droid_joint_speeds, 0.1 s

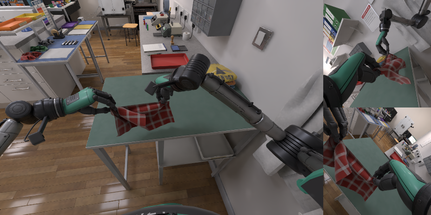R joints 41 36 -42 125 34 -87 37, 452 -66 1079, 9 3 -100, 93 35 9, 0, tips 16 43 123, 21 57 126, 4 55 125, -13 50 122, -27 51 110. L joints 8 47 -9 113 113 -53 -62, 430 121 1080, 23 -63 -74, -25 70 -67, 0, tips 16 -47 121, 22 -57 126, 4 -54 125, -13 -51 122, -27 -52 109. Torso joints 364. Base. Head -8 45. Camera 92 -11 1423, 68 -10 -72, -14 -99 0

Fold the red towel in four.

[-0.08, 0.05, 0.06, 0.38, -0.14, -0.41, 0.42, 1.00, 0.000, 0.000, 0.000, 0.000, 0.000, 0.000, 0.000, 0.000, 0.000, 0.000, 0.000, 0.000, 0.000, 0.000, 0.000, -0.07, 0.09, 0.06, 0.22, -0.11, 0.19, 0.25, 1.00, 0.000, 0.000, 0.000, 0.000, 0.000, 0.000, 0.000, 0.000, 0.000, 0.000, 0.000, 0.000, 0.000, 0.000, 0.000, 0.000, 0.000, 0.000, 0.00, 0.00, 0.00]
